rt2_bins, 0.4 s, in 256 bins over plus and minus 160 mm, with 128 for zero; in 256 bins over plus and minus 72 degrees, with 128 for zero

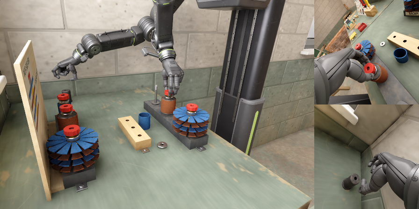R 619 -339 102, 17 -7 -98, 91 -38 18, 26, tips 13 13 90, 13 66 91, 5 36 63, -9 33 56, -18 33 50. L 291 11 123, 1 0 -100, -6 -100 0, 26, tips 12 -20 105, 21 -59 105, 5 -59 105, -9 -36 47, -18 -35 42. Base. Camera 657 595 358, -44 -81 -39, -89 46 4

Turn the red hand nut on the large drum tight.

0 128 128 128 128 128 128 174 128 128 128 128 128 128 128 128 128 128 128 128 128 128 128 128 128 127 128 128 138 219 128 131 129 128 128 128 128 127 129 128 128 128 128 128 128 128 128 128
